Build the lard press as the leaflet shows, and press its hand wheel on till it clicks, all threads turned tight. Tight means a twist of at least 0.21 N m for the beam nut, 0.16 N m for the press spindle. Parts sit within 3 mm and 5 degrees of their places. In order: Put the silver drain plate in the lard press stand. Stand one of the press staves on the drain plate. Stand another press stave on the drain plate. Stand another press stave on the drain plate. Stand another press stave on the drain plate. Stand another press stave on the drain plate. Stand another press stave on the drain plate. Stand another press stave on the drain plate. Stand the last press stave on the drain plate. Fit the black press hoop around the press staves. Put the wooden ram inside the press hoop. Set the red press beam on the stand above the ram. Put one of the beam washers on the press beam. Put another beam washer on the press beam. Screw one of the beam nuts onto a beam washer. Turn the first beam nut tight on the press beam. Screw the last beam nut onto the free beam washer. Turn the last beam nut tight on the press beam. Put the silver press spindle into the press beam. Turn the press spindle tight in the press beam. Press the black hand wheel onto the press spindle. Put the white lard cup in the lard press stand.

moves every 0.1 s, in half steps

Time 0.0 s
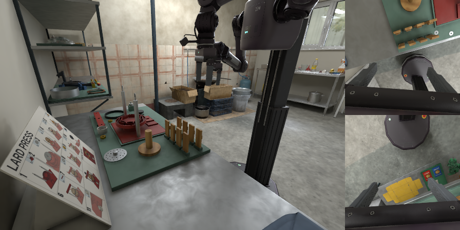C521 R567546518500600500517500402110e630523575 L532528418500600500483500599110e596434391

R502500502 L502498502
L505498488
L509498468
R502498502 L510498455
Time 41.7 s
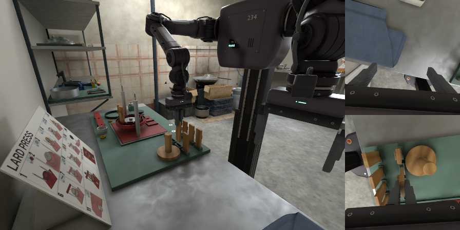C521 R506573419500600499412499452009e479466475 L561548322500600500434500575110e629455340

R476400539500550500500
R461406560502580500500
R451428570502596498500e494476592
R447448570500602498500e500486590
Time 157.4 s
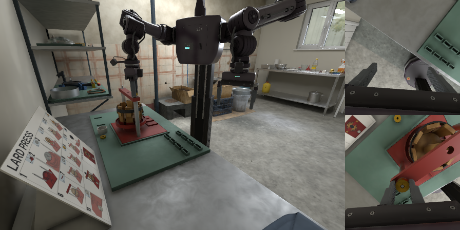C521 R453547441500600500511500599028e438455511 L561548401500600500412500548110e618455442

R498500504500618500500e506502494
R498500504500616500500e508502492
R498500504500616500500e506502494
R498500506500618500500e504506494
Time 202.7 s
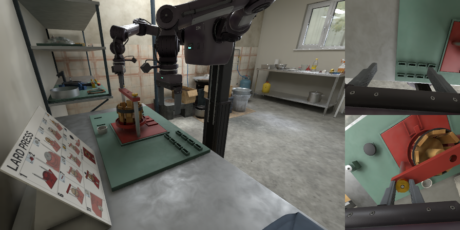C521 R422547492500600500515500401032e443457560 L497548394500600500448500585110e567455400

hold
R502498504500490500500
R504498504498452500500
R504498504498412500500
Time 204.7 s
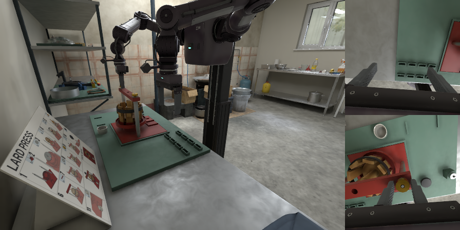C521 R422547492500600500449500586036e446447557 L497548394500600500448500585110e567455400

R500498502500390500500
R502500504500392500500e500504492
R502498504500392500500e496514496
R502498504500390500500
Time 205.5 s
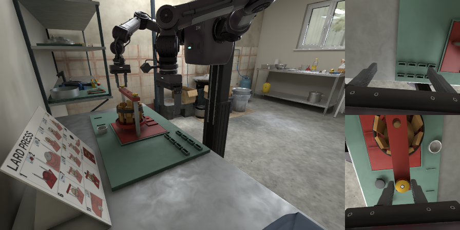C521 R422547491500600500421500439036e446447557 L497548394500600500448500585110e567455400

R502498504500438500500
R502498502500478500500
hold
hold
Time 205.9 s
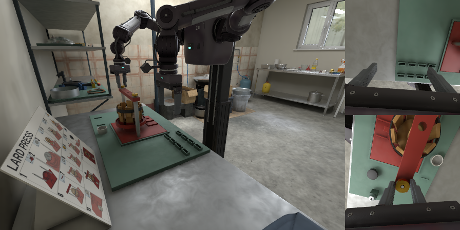C521 R422547491500600500441500419029e447446556 L497548394500600500448500585110e567455400

hold
R500498504500508500500
R500498504500548500500
R500498504498590500500
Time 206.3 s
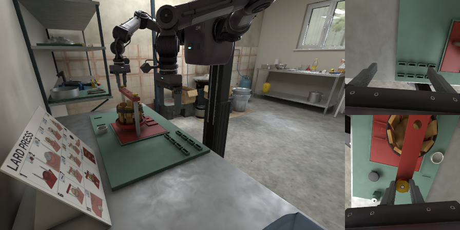C521 R422547491500600500435500424028e446447557 L497548394500600500448500585110e567455400

R500498504498606500500
R502498504500610500500
R502498504500610500500
R502498504500610500500
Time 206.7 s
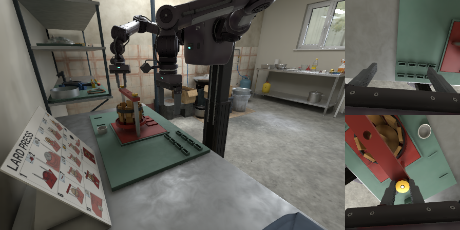C521 R422547491500600500400500505028e444453559 L496548394500600500448500585110e567455400

R502498504500608500500e498512496
R502498504500610500500e500504494
R502498504500610500500e502498492
R502498504500610500500
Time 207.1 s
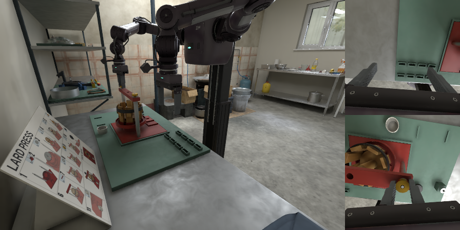C521 R422547491500600500438500578028e444454559 L496548394500600500448500585110e567455400

R502498504500608500500e500504496
R502498504500610500500e502498492
R502498504500610500500e502500492
R502498502500610500500e500506496
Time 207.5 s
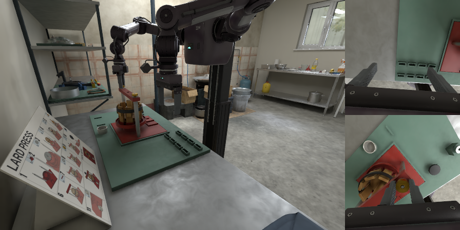C521 R422547492500600500517500599028e444455560 L497548394500600500448500585110e567455400

R502498502500610500500e502498492
R502498502500610500500
R502498502500610500500e500504494
R502498502500610500500e500504496
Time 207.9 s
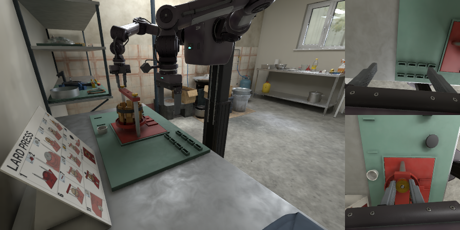C521 R422547492500600500585500552028e444455560 L496548394500600500448500585110e567455400

R502498502500608500500e502498492
R502498502500610500500
R502498502500610500500e502500492
R502498502498610500500e502496492
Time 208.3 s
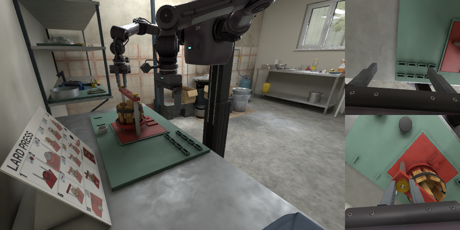C521 R422547492500600500596500471028e444455559 L496548394500600500448500585110e567455400

R502498502500610500500e502498492
R502498502500610500500
R502498502500610500500
R500498502500602500500e496520500
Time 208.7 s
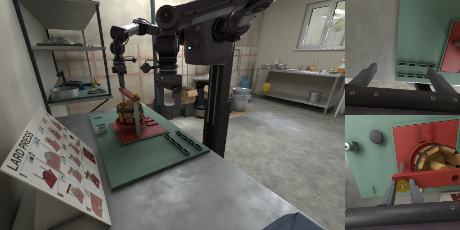C521 R422547492500600500542500409028e443457560 L496548394500600500448500585110e567455400

R500498502498562500500
hold
R502498504500504500500
hold
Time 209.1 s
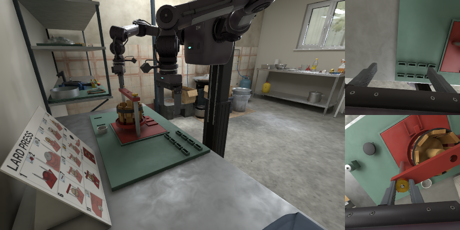C521 R422547492500600500515500401027e443458560 L496548394500600500448500585110e567455400

hold
R502498502500498500510
R502498502500498500509
hold
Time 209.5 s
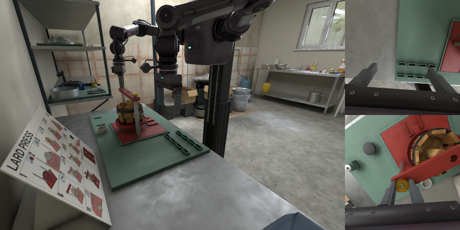C521 R422547491500600500515500401034e443458560 L496548394500600500448500585110e567455400

hold
R502500504500492500500
R502500504500452500500
R502498504500410500500e505482488
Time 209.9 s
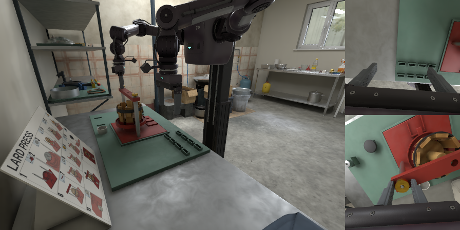C521 R422547491500600500531500405036e443458560 L496548394500600500448500585110e567455400

R502498504500392502500
R502498504500386502500
R502498502500386500500e507476484
R500498502500388500500
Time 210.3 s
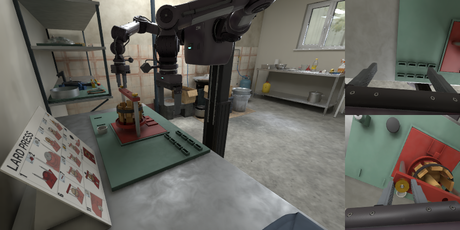C521 R422547491500600500592500461036e445452559 L497548394500600500448500585110e567455400

R500500504500388500500
R502500504500386500500
R502498504500386500500
R502498504500388500500e503496488
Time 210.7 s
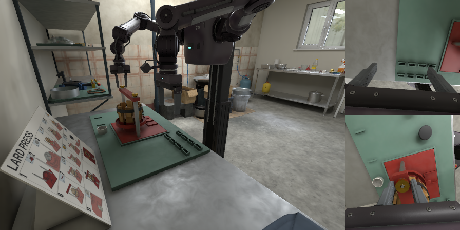C521 R422547492500600500589500546036e446448557 L496548394500600500448500585110e567455400

R500498502500388500500e500506494
R500500504500388500500e498510494
R500500504500386500500
R502498502498388500500e502500492
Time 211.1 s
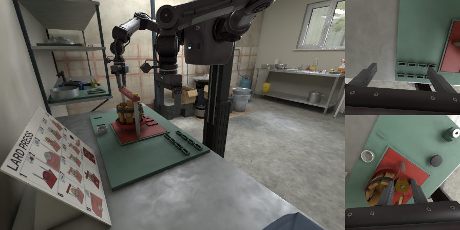C521 R422547492500600500522500598036e446447557 L496548394500600500448500585110e567455400

R502498502498388500500e498508496
R502500504500386500500e500504494
R500498504500386502500e500504494
R500498504500396502493e498510496
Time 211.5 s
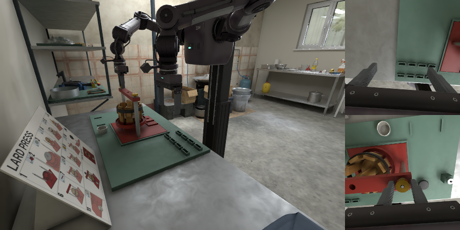C521 R422547491500600500439500580036e446448557 L497548394500600500448500585110e567455400

R502500504500436500500
hold
hold
R502498502500500500493
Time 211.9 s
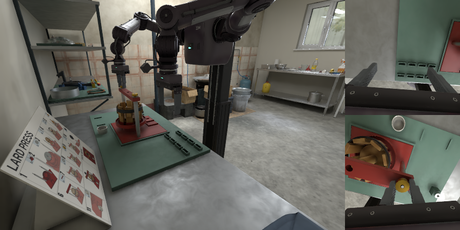C521 R422547492500600500420500559029e446448557 L497548394500600500448500585110e567455400

hold
R502498502500508500500
R502498502500546500500
R502498502500588500493
